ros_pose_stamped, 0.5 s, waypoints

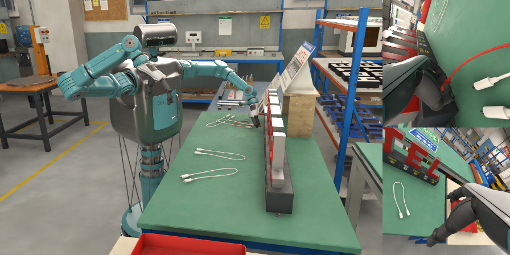R 416 -355 371, 0 0 -100, 100 0 0, 96, tips 15 -12 123, 21 106 124, 4 106 125. L 503 411 29, 36 15 -92, -39 92 0, 2, tips 18 -35 106, 20 -59 107, 6 -46 62. Base. Camera 1198 -1206 675, -56 75 -35, 81 59 -3
right_pose: {position: {x: 0.4158, y: -0.3546, z: 0.3709}, orientation: {x: 0.707, y: 0.707, z: 0.000, w: 0.000}}
right_gripper: {position: 0.0960}
right_thumb: {thumb_x: 0.0150, thumb_y: -0.0120, thumb_z: 0.1231}
right_index: {index_x: 0.0212, index_y: 0.1056, index_z: 0.1243}
right_middle: {middle_x: 0.0040, middle_y: 0.1063, middle_z: 0.1253}
left_pose: {position: {x: 0.5029, y: 0.4114, z: 0.0286}, orientation: {x: -0.194, y: 0.961, z: 0.040, w: 0.194}}
left_gripper: {position: 0.0018}
left_thumb: {thumb_x: 0.0176, thumb_y: -0.0353, thumb_z: 0.1056}
left_index: {index_x: 0.0195, index_y: -0.0587, index_z: 0.1072}
left_middle: {middle_x: 0.0064, middle_y: -0.0456, middle_z: 0.0623}
base: {forward: 0.0000, left: 0.0000, turn_left: 0.000}

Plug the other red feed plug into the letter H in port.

right_pose: {position: {x: 0.4159, y: -0.3546, z: 0.3708}, orientation: {x: 0.707, y: 0.707, z: 0.000, w: 0.000}}
left_pose: {position: {x: 0.5141, y: 0.4164, z: 0.0315}, orientation: {x: -0.201, y: 0.961, z: 0.039, w: 0.188}}
left_gripper: {position: 0.0004}
left_thumb: {thumb_x: 0.0186, thumb_y: -0.0424, thumb_z: 0.1024}
left_index: {index_x: 0.0203, index_y: -0.0516, index_z: 0.1030}
left_middle: {middle_x: 0.0064, middle_y: -0.0456, middle_z: 0.0624}
